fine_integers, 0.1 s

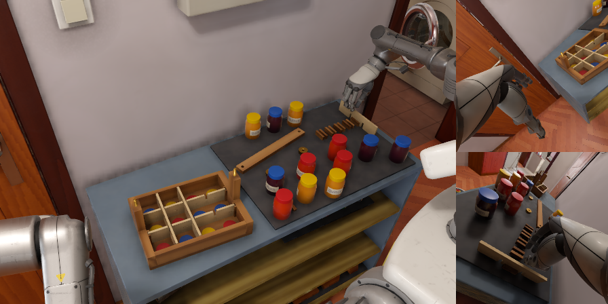R 614 -579 88, 1 6 -100, 20 98 6, 15, tips 16 35 134, 26 66 136, 6 66 136, -11 44 72. L 548 516 265, 0 0 -100, -94 34 0, 104, tips 9 10 133, 25 -112 135, 7 -113 135, -11 -113 131. Base. Camera 18 555 944, 55 -49 -68, -65 -76 2
61361,-57918,8819,3205,31190,972,1474,1597,3506,13445,2586,6614,13573,641,6585,13575,-1061,4382,7157,54751,51568,26543,-17980,25738,5,10370,877,989,13310,2490,-11247,13484,652,-11255,13531,-1134,-11320,13130,0,0,0

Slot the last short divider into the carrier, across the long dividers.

60949,-60034,8111,3066,31194,829,1530,1602,3452,13475,2587,6631,13578,640,6602,13582,-1059,4382,7166,54772,51559,26550,-17986,25745,14,10370,877,989,13310,2490,-11247,13484,652,-11255,13531,-1134,-11320,13130,3,-2,1
